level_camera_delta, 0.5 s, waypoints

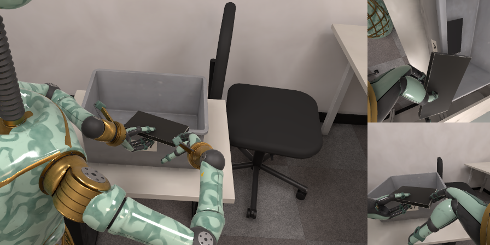R 26 758 749, -68 67 30, 43 3 90, 81, tips 13 -10 103, 18 89 104, 2 91 105. L -35 781 828, 85 4 53, 2 -100 5, 9, tips 13 -28 104, 17 -50 105, 4 -49 105. Camera 991, 5 66 75, 100 -7 0

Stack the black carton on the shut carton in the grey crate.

R509499494500500501500t500500500i500500500m502498501 L500499501500500500491t498488496i499507497m500505498
